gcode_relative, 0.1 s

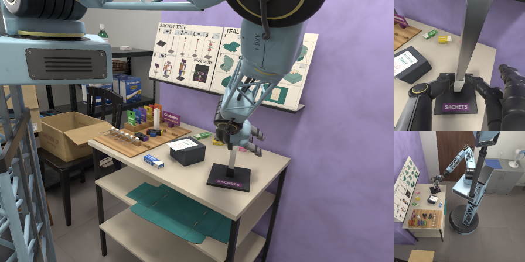R 616 56 160, 49 59 -64, 79 -62 3, 15, tips 0 -20 175, 30 95 176, 0 19 177, -30 95 176. Base. Camera 111 -693 552, 39 84 -37, 92 -39 7

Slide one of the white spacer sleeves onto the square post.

G91 G1 X0.0 Y0.0 Z0.0 A0.0 B0.0 C0.0 S0.7
M100 (thumb) 0.0 -10.5 4.7
M100 (middle) 0.0 15.0 9.0
